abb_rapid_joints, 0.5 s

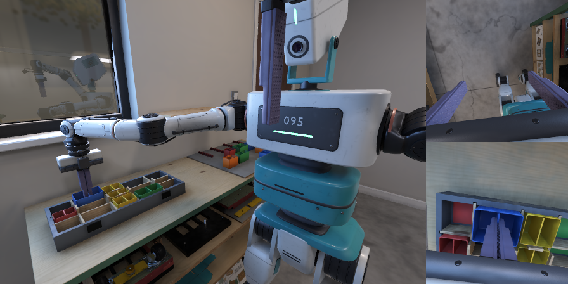R joints 86 16 89 49 -85 -89 26, 490 -607 65, 0 0 -100, -100 0 0, 2. L joints 153 22 -124 79 -36 100 -136, 414 150 413, 0 0 -100, 0 -100 0, 128. Torso joints 383. Base. Camera 633 196 443, -69 -68 -26, -70 72 -2
T_ROB_R: MoveAbsJ [86.1,15.7,88.5,48.8,-85.5,-89.3,25.6], vmax, fine, tool0;
T_ROB_R: g_MoveTo 1.8;
T_ROB_L: MoveAbsJ [152.5,22.4,-123.9,79.0,-35.6,100.3,-136.2], vmax, fine, tool0;
T_ROB_L: g_MoveTo 128.0;
Set_torso [383.1];
Set_base [0.0,0.0,0.0];

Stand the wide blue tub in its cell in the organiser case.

T_ROB_R: MoveAbsJ [84.8,15.7,89.0,48.7,-84.6,-88.3,25.7], vmax, fine, tool0;
T_ROB_R: g_MoveTo 12.8;
